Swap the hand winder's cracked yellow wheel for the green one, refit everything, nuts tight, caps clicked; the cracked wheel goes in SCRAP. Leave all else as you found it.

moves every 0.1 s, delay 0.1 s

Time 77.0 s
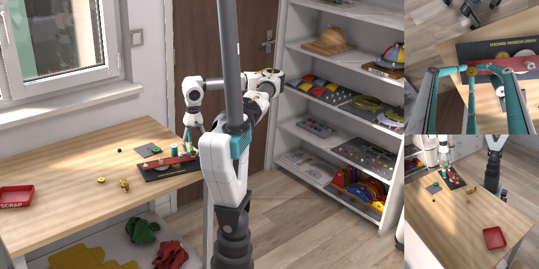C530 R491762666500600500401500514024t500482700i515509699m483509699e576688690

Ri491490496
Rt500510497
hold
Rt500508498i494493497m508496497
R501498499500503500500t500502499i498498499m503499499
R501498499500509500500t500499500i501500500m499500500
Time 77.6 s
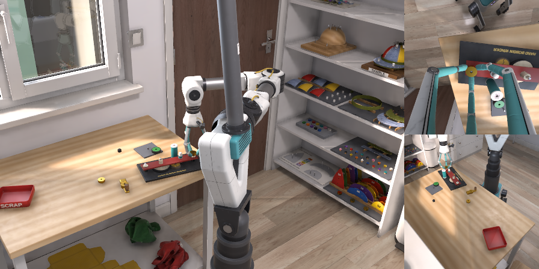C530 R491762666500600500400500502024t500482699i515509699m483509699e576688690

R501498499500530500500t500498500i501500500m499500500
R500499499500552500500t500498500i501501500m498500500
R500499499500567500500t500498500i502501500m498501500e503504498
R500499499500572500500t500496500i503502500m497502500
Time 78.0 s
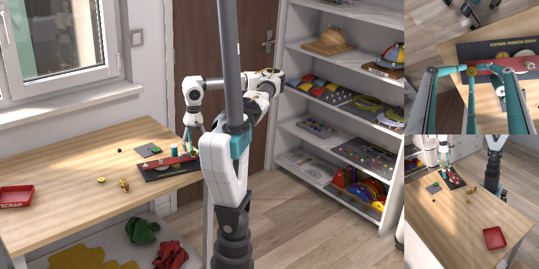C530 R491762666500600500405500532028t500480700i517510699m482510700e576688690

R500498499500574500500t500497500
R501498498500575500500
R501499498500575500500i501501500
R500499498500574500500
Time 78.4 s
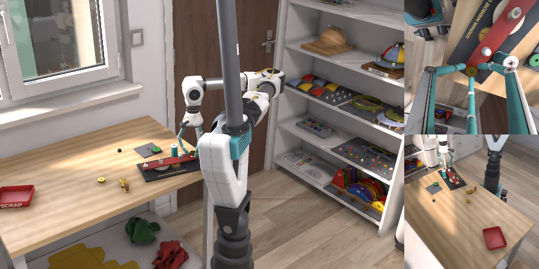C530 R491762666500600499464501593035t500476700i520512699m479512700e576688690

R500499499501574500500
R500499499501574500500
R500499499500575500500
R501499499500575500500
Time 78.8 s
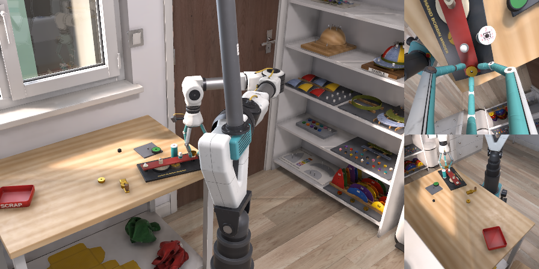C530 R491762666500600500551500586035t500476700i521512699m479512700e576688690

R500498499500575500500
R501499498500574500500
R500498498501574500500
R501499498500574500500
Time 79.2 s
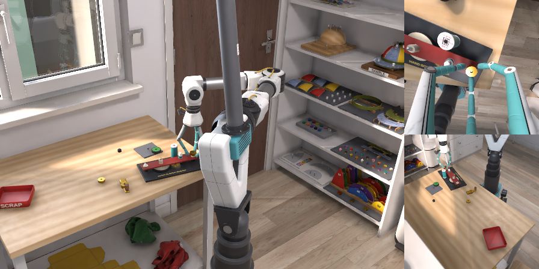C530 R491762666500600499599500514036t500476700i521512699m479512700e576687690

R500498499501574500500
R500499499500575500500
R500499499500575500500
R500499499500575500500
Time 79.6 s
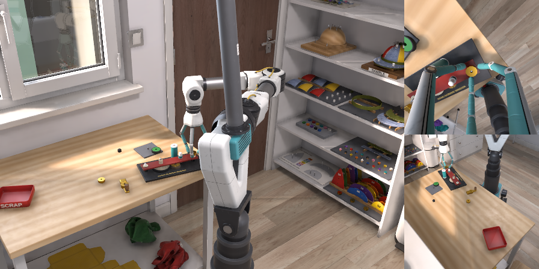C530 R491762666500600500573500431036t500476700i521512699m479512700e576687690

R500498499500574500500
R500499498500574500500
R500499498500574500500
R500499498500570500500
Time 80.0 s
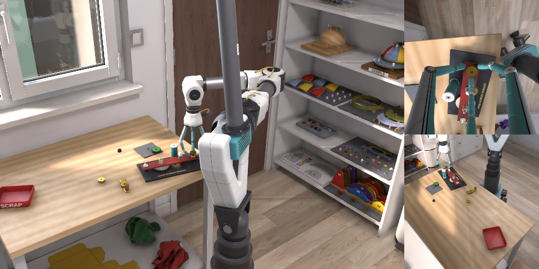C530 R491762666500600500491500400036t500476700i521512699m479512700e576686690

R500498499501550500500
hold
R501499499500508500500
hold
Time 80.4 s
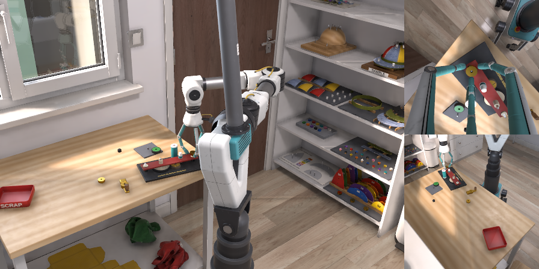C530 R491762666500600500433500426036t500476700i521512699m479512700e576686690

hold
R500499498t500503500i498498500m503499500
R499499498t500505500i496497500m505498500
R499499498500499500500t500505500
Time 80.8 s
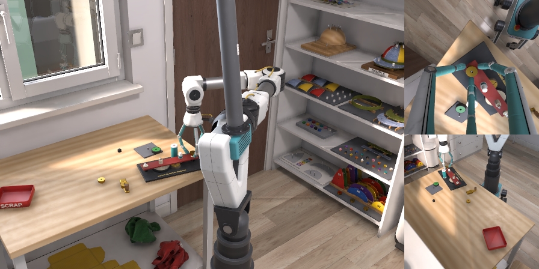C530 R491762666500600500432500427035t500477700i520512699m479512700e576686690

R500499499500498500500t500505500i496498500m505497500
R500499499500496500500t500501500i496498500m505497500
R500499499501492500500t500501500i499500500m501499500
R500499499501472500500t500506498i493496497m506496497
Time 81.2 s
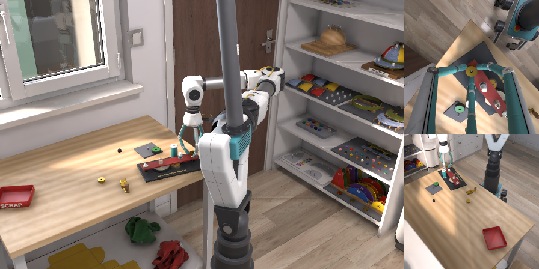C530 R491762666500600500433500425026t500481700i517510700m484509700e576686690

R500499499500449500500t500511496i488492495m512493495
R501499499500433500500t500514495i484488494m516492494
R500499499500427500500i485488494
R500498498500426500500
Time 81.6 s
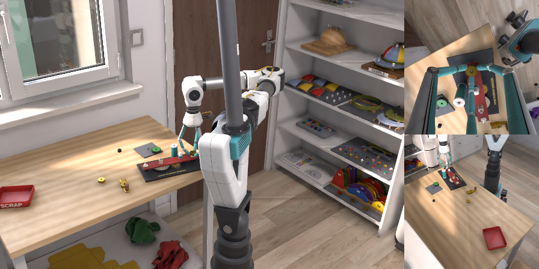C530 R491762666500600500477500403024t500482699i516511699m485509699e576686690

R500498498500425500500
R500498499500426500500i486487494
R500498499500425500500
R500498499501426500500
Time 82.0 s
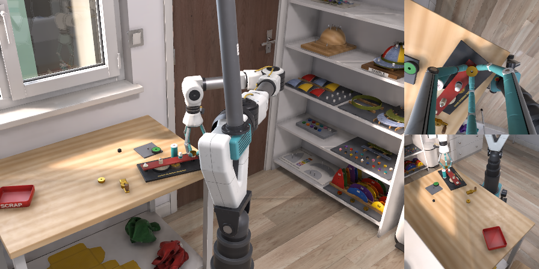C530 R491762666500600500561500421023t500482699i516511699m485509699e576686690

R500499499500425501500e504502499
R500499499500425501500
R500498499500425500500
R500498499501426500500
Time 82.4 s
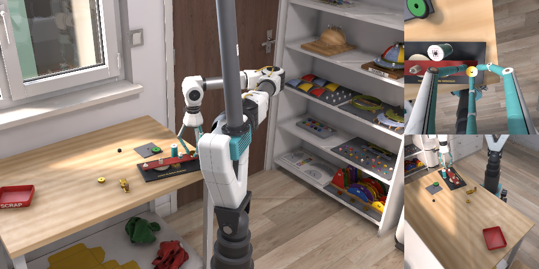C530 R491762666500600499600500499023t500483699i516511699m485509699e576686690

R500498499500426500500
R500499499500426500500
R499498499500425500500
R499498499500425501500t500511497i487486494m516492494
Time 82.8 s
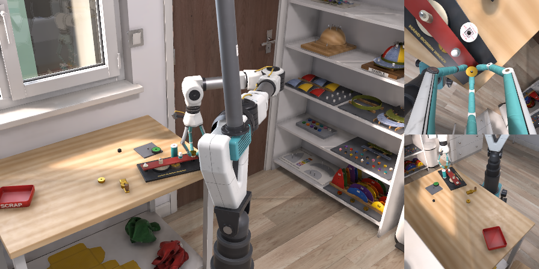C530 R491762666501600500563500577023t500482699i516511699m485509699e576686690

R499498499500425500500
R500498499500426500500
R499499498500426500500
R499499498500425500500
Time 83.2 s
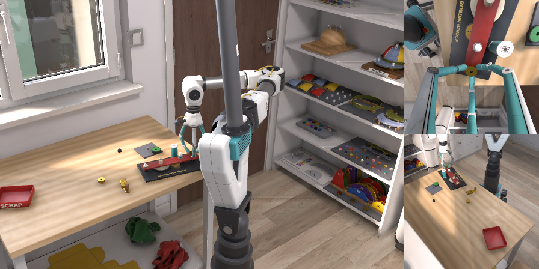C530 R491762666500600500479500598023t500482699i516510699m485509699e576685690

R500498498500425500500
R500498498500425500500
R500498498500430500500
R500499498500450500500
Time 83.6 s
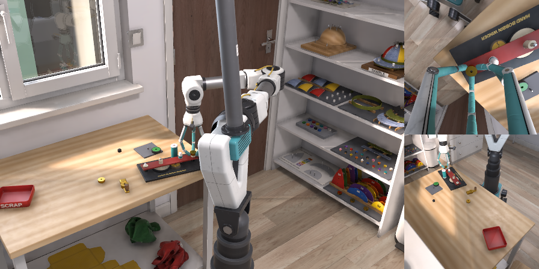C530 R491762666500600500410500544023t500481699i516509699m485509699e576685690

Rm514492495
hold
hold
hold
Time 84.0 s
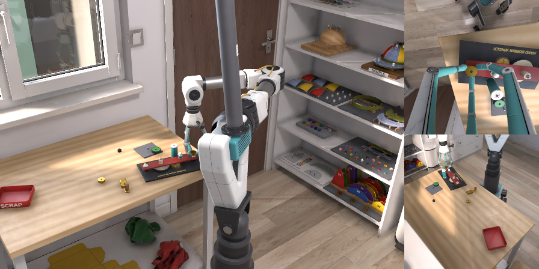C530 R491762666500600500400500502023t500481699i516509699m486509699e576685690

R501498498500503500500t500510497i490490496m511494496
R501498498500509500500t500503499i497497499m504498499
R500498498500530500500t500499500i501500500m499500500
R500499498500551500500t500499500i501501500m499500500
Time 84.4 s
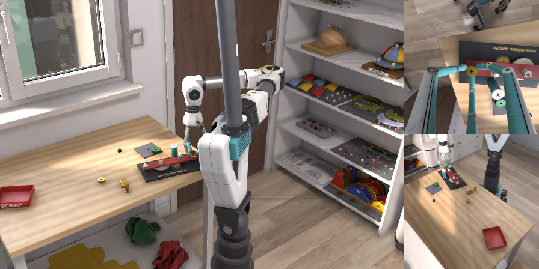C530 R491762666500600500400500509025t500481699i517509699m485510699e576685690

R500499498500567500500t500498500i501502500m498500500
R501499499500573500500t500498500i502502500m498500500
R500498499500574500500t500497500i503502500m497500500
R500498499500575500500
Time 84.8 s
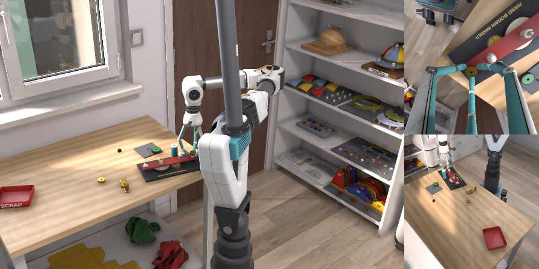C530 R491762666500600500435500576030t500478699i519510699m483511700e576685690

R500498499500574500500m497501500
R500499498500575500500
R501499498500574500500
R501499498500574500500
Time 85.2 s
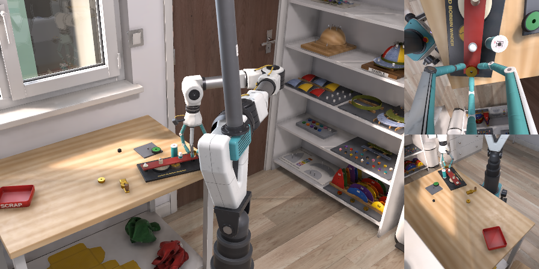C530 R491762666500600499519501598035t500476699i521512699m479512700e576684690

R500498499501574500500
R500499499501575500500
R500499499500575500500i501501500e503502499
R500499499500575501500
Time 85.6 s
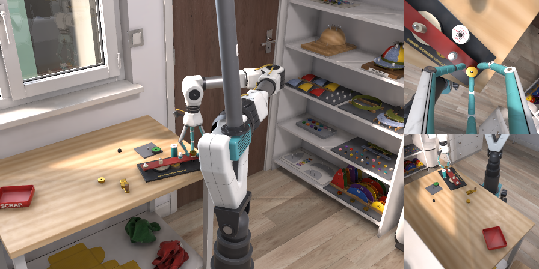C530 R491762666500600500589500546035t500476699i521512699m479512700e576684690

R501498499500574500500
R501498498500574500500
R500498498500574500500
R500499498500575500500
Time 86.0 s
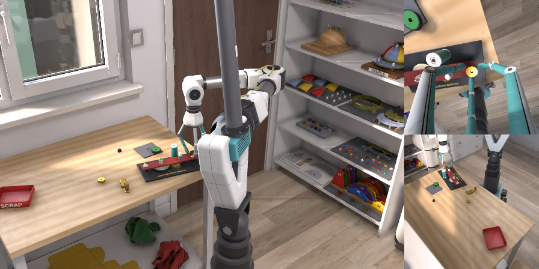C530 R491762666500600500591500459036t500476699i521512699m479512700e576684690

R500499499500575500500
R500499499500574500500
R500499499500574500500
R500498499500574500500
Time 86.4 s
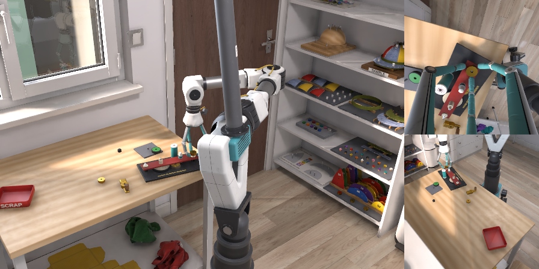C530 R491762666500600500525500403036t500476699i521512699m479512700e576684690

R500498498500575500500
R500499498500571500500
R500499498500550500500
hold
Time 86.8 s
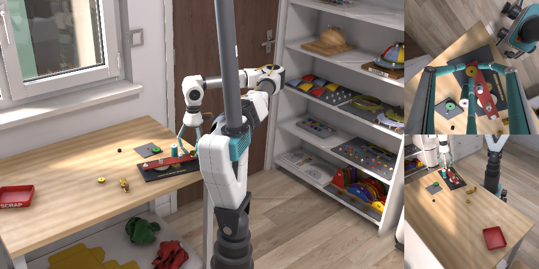C530 R491762666500600500437500422036t500476700i521512699m479512700e576684690

hold
hold
R501499499500500500500
Rt500503500i498499500m503499500
Rt500505500i496498500m505498500
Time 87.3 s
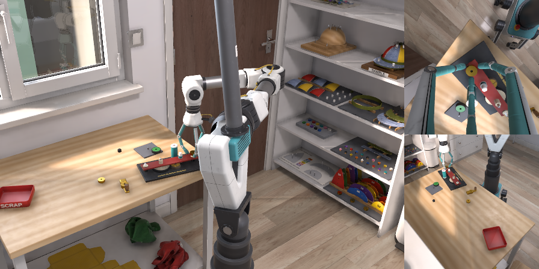C530 R491762666500600500432500427036t500476699i521512699m479512700e576684690

R500500498t500505500
R500500498500499500500t500505500i496498500m504497500
R500499498500498500500t500501500i496497500m504497500
R500499498500496500500i500499500m500499500
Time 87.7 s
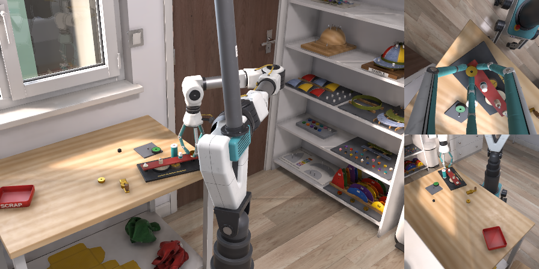C530 R491762666500600500432500426027t500480700i518510700m484510700e576684690

R500499499500492500500t500506498i495497498m506497498
R500499499500472500500t500511497i489494496m512494496
R501499499500449500500t500514495i484491494m517491493
R500499498500433500500
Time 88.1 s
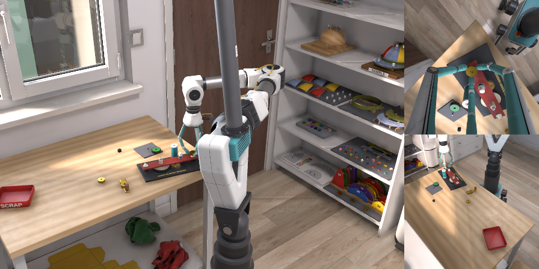C530 R491762666500600500448500414024t500481699i517510699m485509700e576684690

R500499498501427500500i486491495
R500498498501426500500m516491494
R500498498500425500500t500512497
R500498498500426500500
